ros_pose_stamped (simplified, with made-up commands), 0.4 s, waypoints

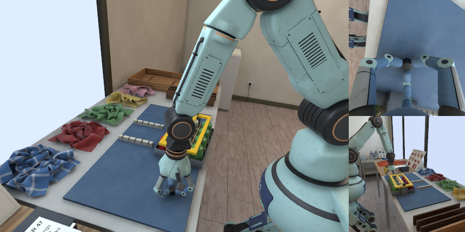R 353 119 820, 0 0 -100, 100 -9 0, 23, tips 0 -19 132, 17 9 133, -17 10 133. Base. Camera 265 562 1331, 20 -86 -47, -96 -26 8
pose: {position: {x: 0.3530, y: 0.1187, z: 0.8198}, orientation: {x: -0.740, y: -0.673, z: -0.001, w: 0.000}}
gripper: {position: 0.0225}
thumb: {thumb_x: 0.0000, thumb_y: -0.0189, thumb_z: 0.1323}
index: {index_x: 0.0165, index_y: 0.0093, index_z: 0.1328}
middle: {middle_x: -0.0173, middle_y: 0.0100, middle_z: 0.1325}
base: {forward: 0.0000, left: 0.0000, turn_left: 0.000}

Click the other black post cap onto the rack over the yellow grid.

pose: {position: {x: 0.3529, y: 0.1186, z: 0.8198}, orientation: {x: -0.740, y: -0.673, z: -0.001, w: 0.000}}
gripper: {position: 0.0027}
thumb: {thumb_x: 0.0000, thumb_y: -0.0114, thumb_z: 0.1286}
index: {index_x: 0.0045, index_y: 0.0025, index_z: 0.1254}
middle: {middle_x: -0.0059, middle_y: 0.0032, middle_z: 0.1260}
base: {forward: 0.0000, left: -0.0002, turn_left: 0.000}
